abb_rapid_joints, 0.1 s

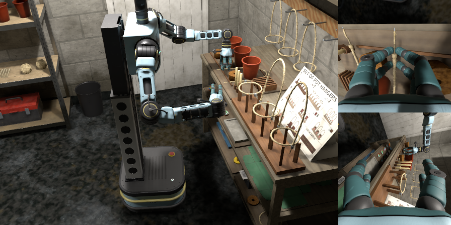R joints -7 52 -1 103 118 -78 -74, 391 -215 927, 4 92 -39, 20 37 91, 112, tips 19 -66 131, 19 66 131, -19 66 131, -19 -66 131. L joints 37 33 -24 63 57 -94 -76, 526 313 803, -6 -29 -96, -18 94 -28, 1, tips 18 8 131, 19 -9 131, -19 -11 131, -19 11 131. Torso joints 713. Base. Camera 208 -1694 1931, -3 81 -59, 100 -1 -7
T_ROB_R: MoveAbsJ [-6.9,52.3,-1.2,102.5,118.4,-78.1,-74.4], vmax, fine, tool0;
T_ROB_R: g_MoveTo 111.7;
T_ROB_R: Set_thumb [18.6,-66.0,131.1];
T_ROB_R: Set_index [18.6,65.8,131.2];
T_ROB_R: Set_middle [-18.6,65.9,131.1];
T_ROB_R: Set_ring [-18.6,-65.9,131.1];
T_ROB_L: MoveAbsJ [37.2,33.1,-24.4,62.8,57.3,-93.7,-76.3], vmax, fine, tool0;
T_ROB_L: g_MoveTo 1.4;
T_ROB_L: Set_thumb [18.1,8.5,130.9];
T_ROB_L: Set_index [18.6,-9.1,131.4];
T_ROB_L: Set_middle [-18.6,-10.8,131.1];
T_ROB_L: Set_ring [-18.6,10.9,131.0];
Set_torso [713.0];
Set_base [0.0,0.0,0.0];

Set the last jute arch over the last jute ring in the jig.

T_ROB_R: Set_thumb [18.6,-65.8,131.2];
T_ROB_R: Set_index [18.6,65.7,131.2];
T_ROB_R: Set_middle [-18.6,65.7,131.2];
T_ROB_R: Set_ring [-18.6,-65.7,131.2];
T_ROB_L: MoveAbsJ [42.8,30.8,-23.1,52.2,59.7,-93.1,-82.2], vmax, fine, tool0;
T_ROB_L: g_MoveTo 0.0;
T_ROB_L: Set_thumb [18.1,7.5,130.5];
T_ROB_L: Set_index [18.6,-6.4,131.2];
T_ROB_L: Set_middle [-18.6,-8.6,130.3];
T_ROB_L: Set_ring [-18.6,9.2,130.0];
Set_base [0.0,-0.1,0.0];
